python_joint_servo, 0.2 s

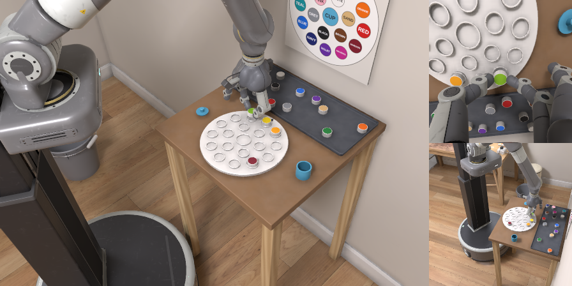R joints 5 50 21 107 -40 34 -81, 564 118 855, -1 2 -100, -33 94 2, 22, tips 0 -24 175, 30 95 176, 0 21 177, -30 95 176. Torso joints 853. Base. Camera 312 -786 1687, 10 69 -72, 98 -21 -7
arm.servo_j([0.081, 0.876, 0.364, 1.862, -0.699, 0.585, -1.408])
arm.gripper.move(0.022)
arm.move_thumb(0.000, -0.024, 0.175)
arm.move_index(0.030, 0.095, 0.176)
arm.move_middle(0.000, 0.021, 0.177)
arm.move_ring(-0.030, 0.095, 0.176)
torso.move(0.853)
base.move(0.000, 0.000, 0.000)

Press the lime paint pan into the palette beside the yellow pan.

arm.servo_j([0.068, 0.902, 0.350, 1.854, -0.704, 0.562, -1.392])
arm.gripper.move(0.006)
arm.move_thumb(0.000, -0.001, 0.165)
arm.move_index(0.030, 0.097, 0.175)
arm.move_middle(0.000, -0.014, 0.160)
arm.move_ring(-0.030, 0.097, 0.175)
